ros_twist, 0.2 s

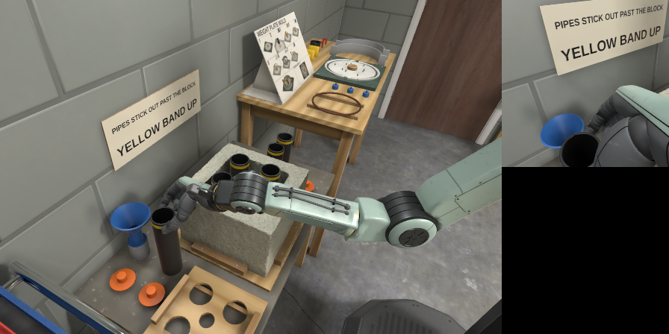R 818 287 212, 49 48 -73, 71 -71 0, 34, tips 18 20 148, 20 92 150, 8 53 85, -13 49 75. Base. Camera 416 674 800, 33 -71 -62, -89 -46 6

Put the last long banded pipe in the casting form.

twist: {linear: {x: -0.004, y: -0.005, z: 0.171}, angular: {x: 0.00, y: 0.00, z: 0.00}}
gripper: {position: 0.019}
thumb: {thumb_x: 0.003, thumb_y: 0.015, thumb_z: -0.006}
index: {index_x: 0.003, index_y: -0.020, index_z: -0.011}
middle: {middle_x: 0.000, middle_y: 0.000, middle_z: -0.007}
ring: {ring_x: 0.000, ring_y: 0.000, ring_z: -0.007}
cmd_vel: {linear: {x: 0.000, y: 0.000}, angular: {z: 0.00}}
